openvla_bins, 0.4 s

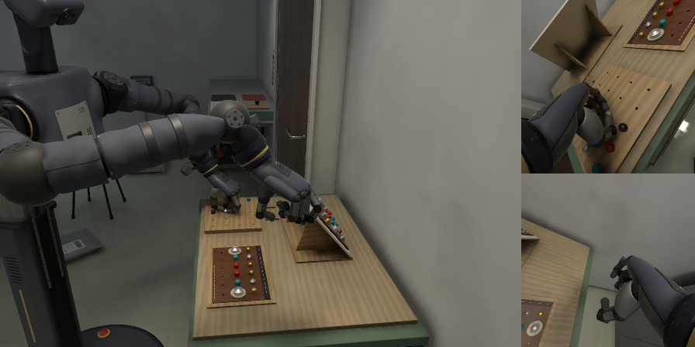R 50 95 733, -1 92 39, 98 9 -18, 28, tips 16 17 107, 16 77 108, 6 43 74, -10 40 66, -21 39 59. L -109 128 1255, -1 92 39, -94 -14 32, 2, tips 18 -34 105, 18 -58 107, 7 -43 71, -10 -41 63, -21 -39 57. Base. Camera 625, 1 -92 -39

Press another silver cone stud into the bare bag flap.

128 128 128 128 128 128 75 128 128 128 128 128 128 128 128 128 128 128 128 128 128 128 128 123 126 128 128 128 0 128 126 127 128 130 128 128 128 124 128 127 124 128 127 126 128 128 128
